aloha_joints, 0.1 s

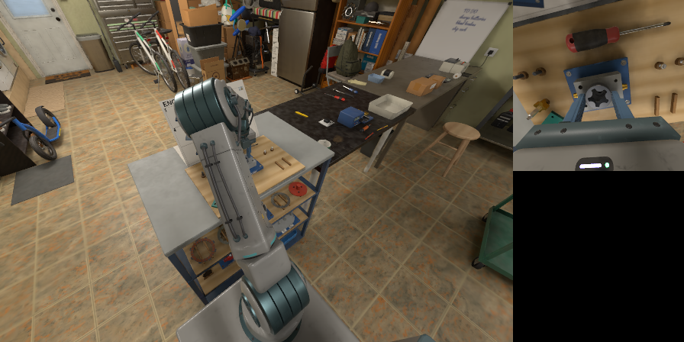R joints 3 38 -35 92 25 58 -39, 546 -250 79, 0 0 -100, -12 -99 0, 49. Torso joints 528. Base. Camera -12 101 643, 56 -43 -70, -61 -79 0
[0.053, 0.659, -0.612, 1.613, 0.429, 1.006, -0.675, 0.45, 0.528, 0.000, 0.000, 0.000]

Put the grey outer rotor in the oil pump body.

[0.057, 0.668, -0.606, 1.615, 0.434, 0.997, -0.677, 0.32, 0.529, 0.000, 0.000, 0.000]
